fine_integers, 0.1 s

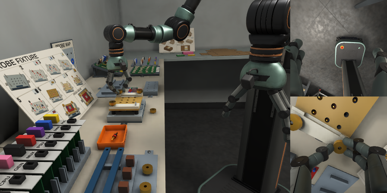R 531 -365 80, 0 0 -100, 99 -16 0, 15, tips 0 -16 145, 12 15 146, -12 16 146. L 484 182 114, 0 0 -100, 0 -100 0, 126, tips 0 75 145, 12 -74 147, -12 -74 147. Base. Camera 941 364 348, -56 -75 -35, -79 61 -5
53129,-36510,8038,-23873,-20388,-65,1476,0,-1641,14475,1151,1520,14574,-1151,1570,14623,48407,18219,11387,-31414,4,34,12610,0,7515,14544,1152,-7408,14653,-1151,-7409,14653,0,0,0

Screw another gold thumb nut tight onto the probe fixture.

53164,-36489,8011,-28240,-13713,25,24,0,-380,14017,1152,568,14223,-1151,618,14310,48394,18232,11389,-31420,3,15,12610,0,7515,14544,1151,-7410,14652,-1151,-7410,14652,-5,7,0
